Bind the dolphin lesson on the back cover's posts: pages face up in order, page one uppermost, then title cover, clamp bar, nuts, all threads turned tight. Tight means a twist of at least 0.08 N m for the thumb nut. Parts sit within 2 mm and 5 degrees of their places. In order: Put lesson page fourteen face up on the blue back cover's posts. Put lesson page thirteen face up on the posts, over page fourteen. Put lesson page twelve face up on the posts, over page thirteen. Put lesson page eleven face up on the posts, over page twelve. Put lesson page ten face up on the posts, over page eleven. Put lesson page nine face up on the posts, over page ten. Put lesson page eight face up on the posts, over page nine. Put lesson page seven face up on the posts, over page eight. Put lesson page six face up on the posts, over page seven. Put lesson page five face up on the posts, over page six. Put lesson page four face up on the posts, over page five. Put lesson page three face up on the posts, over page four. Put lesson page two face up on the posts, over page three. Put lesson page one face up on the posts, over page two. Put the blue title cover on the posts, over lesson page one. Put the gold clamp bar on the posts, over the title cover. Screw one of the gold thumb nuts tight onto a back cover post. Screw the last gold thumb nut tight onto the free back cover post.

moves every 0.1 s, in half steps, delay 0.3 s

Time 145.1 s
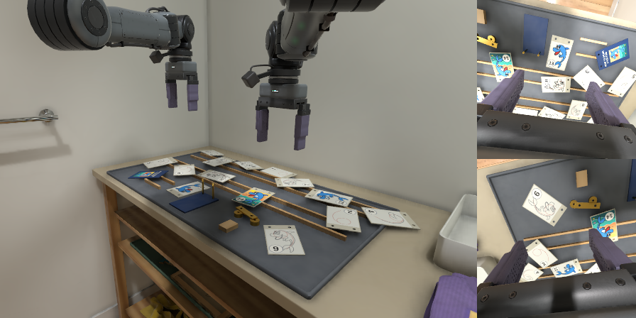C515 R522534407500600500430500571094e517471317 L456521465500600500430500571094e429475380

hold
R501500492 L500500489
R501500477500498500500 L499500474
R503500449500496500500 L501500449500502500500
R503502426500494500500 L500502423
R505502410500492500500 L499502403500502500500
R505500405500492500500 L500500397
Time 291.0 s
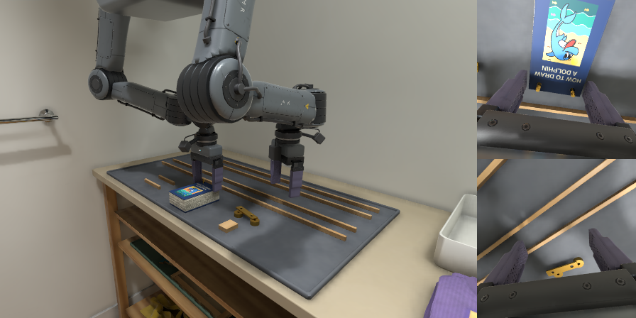C515 R530571432499600500534500406094e489503365 L475579454500600500430500572089e393505488

hold
R498500499500508500500 L500484500
R494500498500520500500 L499468504
R488500497500536500500 L489462528
R483500495500550500500 L479466554500500500507
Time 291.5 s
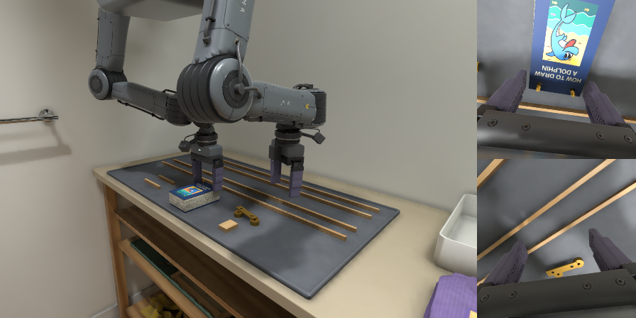C515 R530571432499600500532500405094e489503365 L475577454500600500430500572087e393505488

R479500494500558500500 L472482573
R479500494501560498500 L470498576
R481500493501560498500 L476504561
R481500493500558500500 L485504539
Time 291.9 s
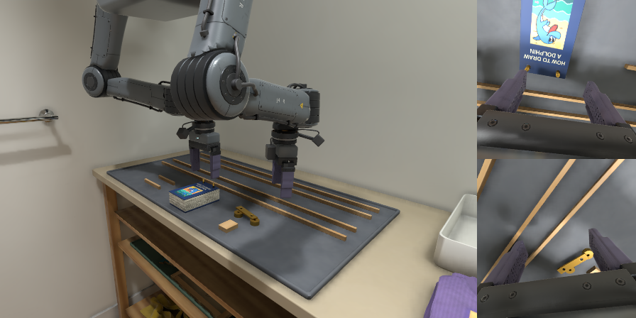C515 R526571431499600500491500400094e487500360 L470570467500600500430500572087e384502488

R481500495500558500500 L495502519
R481500495500558500500 L499502508
R481498493500558500500
R479500494500560500500
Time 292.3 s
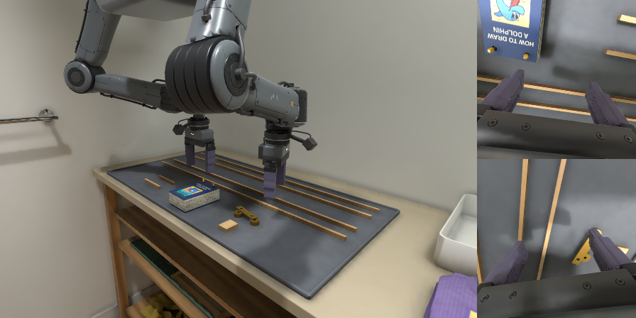C515 R522571430500600500452500412094e487497352 L467571475500600500430500572094e378499483

R481500495500560500500
R481500495500558500500
R481500495500558500500
R481500495500558500500
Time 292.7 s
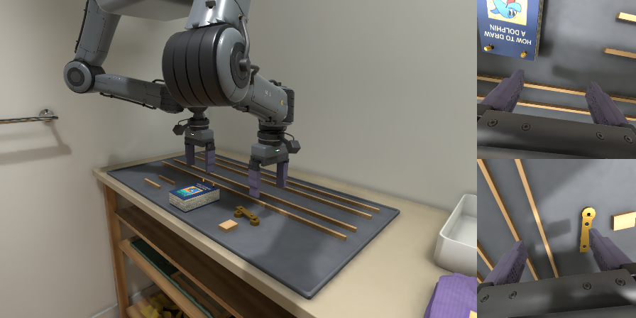C515 R518571428500600500418500443094e488494347 L467571475500600500430500572094e378500483

R481502495500558500500
R481502495500560500500
R481502495500560500500
R481502495500558500500
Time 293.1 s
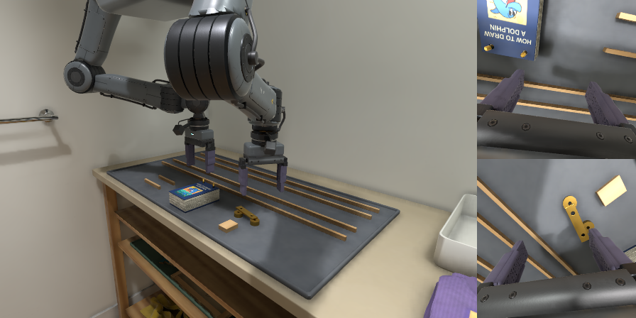C515 R513572427500600500400500491094e490492343 L467571475500600500430500572094e378500483

R481502493500558500500
R481502495500558500500
R479502494500558500500
R481502495500558500500
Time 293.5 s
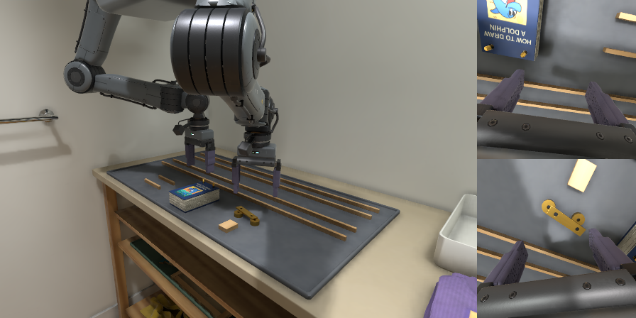C515 R509572425500600500405500532094e492490341 L467571475500600500430500572094e378500483

R481502495500558500500
R483502495500554500500
R487502495500540500500
R491500496500526500500
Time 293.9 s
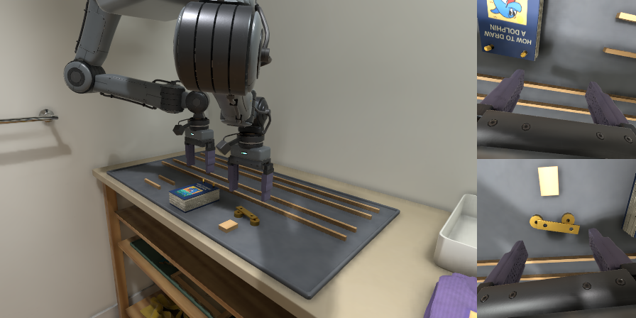C515 R504572424500600500433500574094e492490340 L467571475500600500430500572094e378500483

R496500499500512500500
hold
hold
R504514501
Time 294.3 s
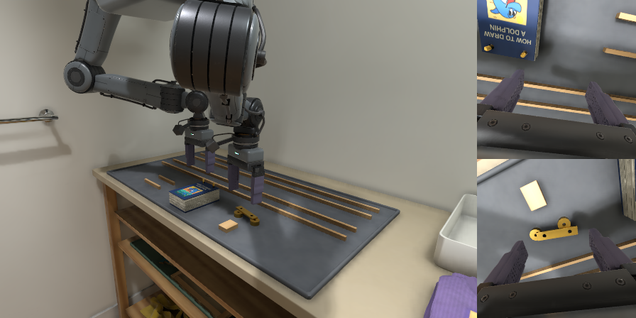C515 R503573423500600500447500585094e491490340 L467571475500600500430500572094e378500483

R506528502
R505536504
R507540505
R505536504
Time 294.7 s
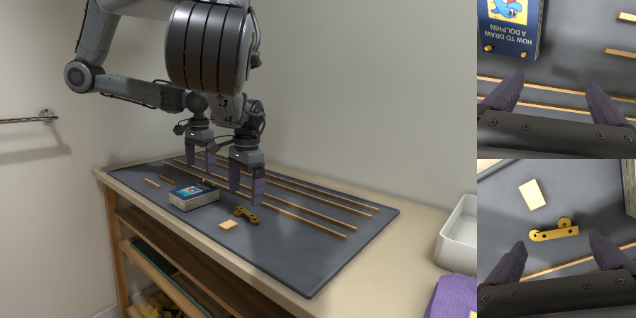C515 R503576424500600500446500584094e487490342 L467571475500600500430500572094e378500483

R502528501
R502520501
R500516500
hold
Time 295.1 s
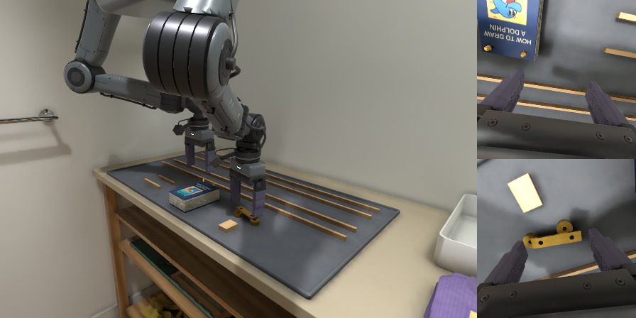C515 R504584424500600500446500584094e482492346 L467571475500600500430500572094e378500483

hold
hold
R500500500500500500477
hold
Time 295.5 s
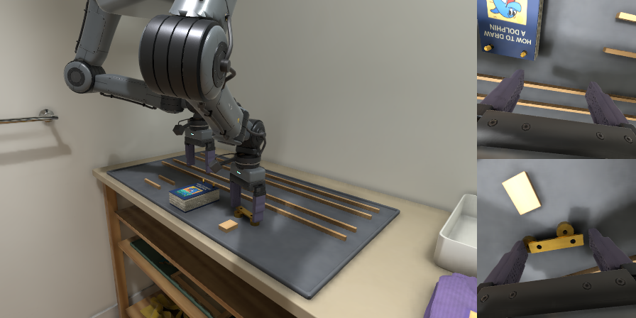C515 R504586425500600500446500584094e481492347 L467571475500600500430500572094e378500483

hold
hold
hold
hold
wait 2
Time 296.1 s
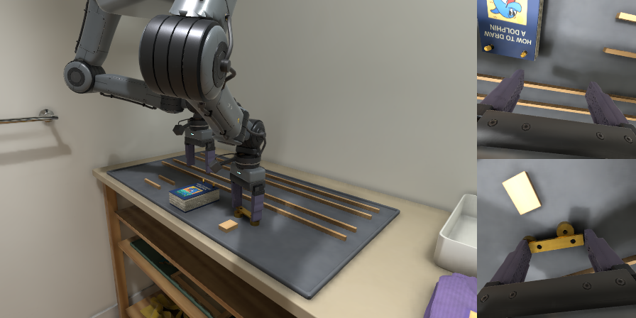C515 R504586425500600500446500584079e481492347 L467571475500600500430500572094e378500483

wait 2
R500482500 L490496509
R500462500 L479494522
R494440509500498500500 L461496540
R486426525500496500500 L446496556
R466446553500492500500 L438498564
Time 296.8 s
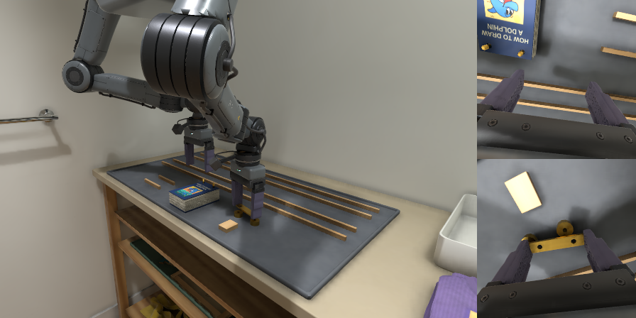C515 R504581425500600500446500584079e483491345 L465571477500600500430500572094e376498481

R448478578500488500500 L438500566
R442494589498486499500 L436504570
R440500593499486502500 L438508564
R441506591499486502500 L454506546
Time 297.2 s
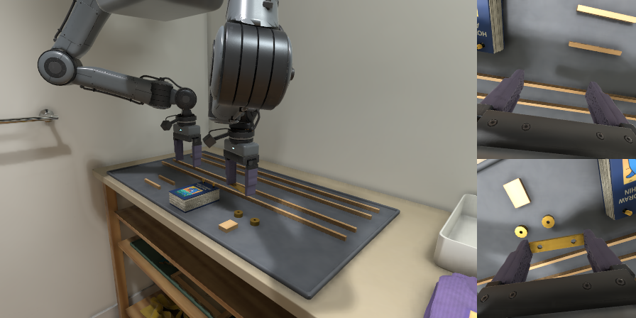C515 R497570435501600501441500581079e508498350 L452570490501600499430501572094e368492463

R441508584499486502500 L471502530
R459506568502490501500 L487500516
R475502542502494501500
R487500516
